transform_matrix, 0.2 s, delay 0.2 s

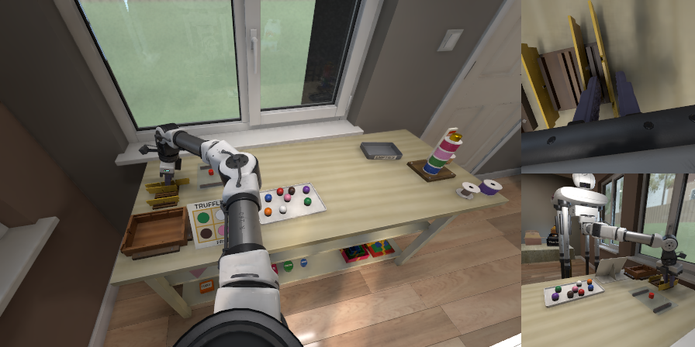R 902 191 797, 1 29 -96, 100 -3 0, 21. Base. Camera 250 -22 1371, 71 -19 -68, -26 -97 0
matrix: 0.031 0.999 0.010 0.902 0.956 -0.032 0.291 0.191 0.291 0.000 -0.957 0.797; gripper: 0.021
base: 0.000 0.000 0.000

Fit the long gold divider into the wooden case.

matrix: 0.030 1.000 0.009 0.902 0.956 -0.031 0.291 0.191 0.291 0.000 -0.957 0.797; gripper: 0.000
